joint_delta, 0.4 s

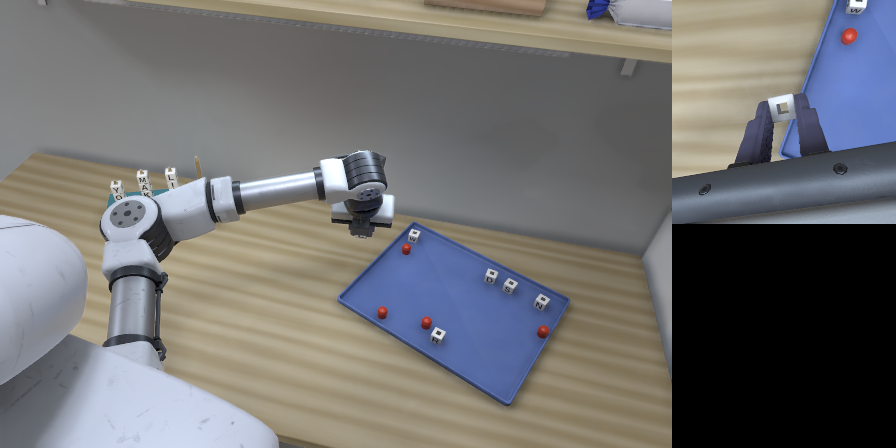R joints -40 96 83 98 106 90 -73, 837 -65 133, 39 11 -91, 26 -97 0, 21. Torso joints 570. Base. Camera 91 -289 867, 69 26 -68, 36 -93 2

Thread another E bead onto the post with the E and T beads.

R402498480474491491579479
